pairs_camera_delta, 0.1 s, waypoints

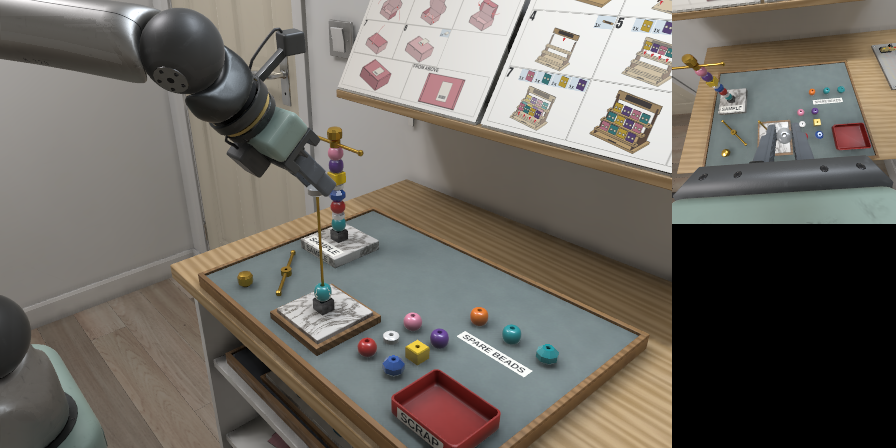R -23 -52 703, 54 49 69, 62 33 -72, 22. Camera 525, -4 -90 -44

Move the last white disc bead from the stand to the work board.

position x=+3 y=+27 z=-7 rotation rx=+0.1 ry=+0.0 rz=+0.0 grip=-22
